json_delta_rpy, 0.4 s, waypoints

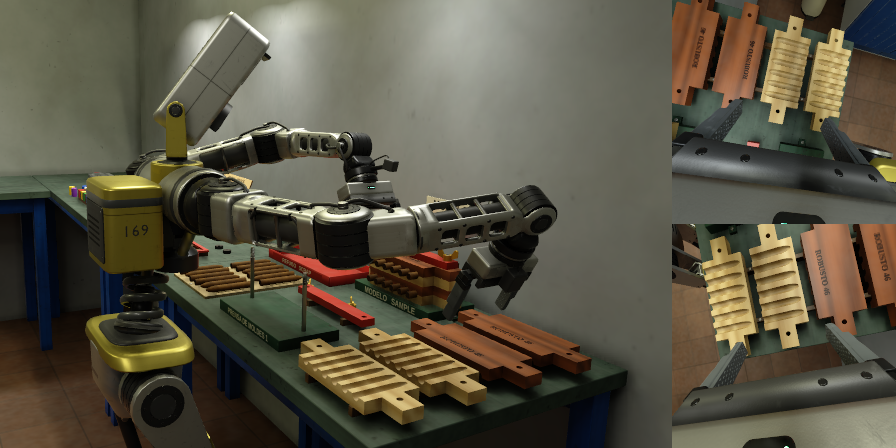R 386 -518 1047, 0 48 -88, 100 0 0, 110. L 385 -221 1101, 0 -48 -88, -100 0 0, 110. Base. Camera -403 -1316 1400, 52 83 -19, 85 -53 3

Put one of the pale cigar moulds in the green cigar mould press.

{"right": {"position": {"x": -0.5, "y": -0.6, "z": -82.8}, "rotation": {"roll": 0.0, "pitch": 0.1, "yaw": 0.0}}, "left": {"position": {"x": 0.2, "y": -0.1, "z": -92.7}, "rotation": {"roll": 0.0, "pitch": 0.1, "yaw": 0.0}}, "base": {"forward": -0.3, "left": 0.0, "turn_left": 0.0}}
